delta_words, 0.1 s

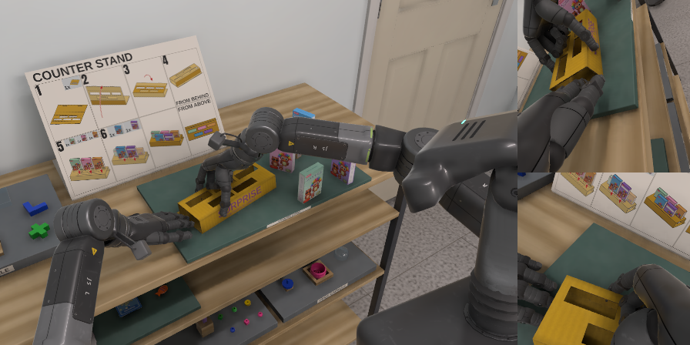R -104 660 760, -19 92 -34, -66 13 74, 50, tips 15 2 125, 15 88 126, 6 45 63, -10 43 56, -22 42 51. L -203 697 626, 4 100 5, -55 7 -84, 30, tips 55 -104 75, 27 -143 97, 4 -153 102, -18 -145 97, -40 -121 88. Base. Camera 697, 0 60 80, 100 0 0

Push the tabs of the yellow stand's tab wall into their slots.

R down 1 tipaway 0 close 15t499513500i501488500m500500500r500500500l500500500 L right 12 away 11 tipaway 0 close 1i500500500m500500500r500500500l499498497 B500500500
